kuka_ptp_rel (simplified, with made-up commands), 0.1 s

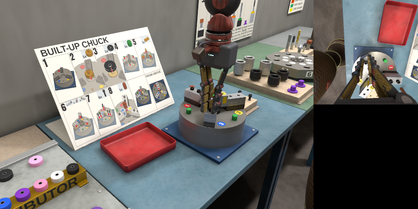R joints -39 4 36 104 0 35 111, 393 298 151, -1 0 -100, 95 30 0, 12. Torso joints 205. Camera -93 780 507, 75 -47 -47, -53 -85 1

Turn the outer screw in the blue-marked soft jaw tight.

PTP_REL {A1 0.00, A2 -0.01, A3 0.00, A4 0.01, A5 -0.02, A6 0.00, A7 -1.47}
GRIP(26.9)
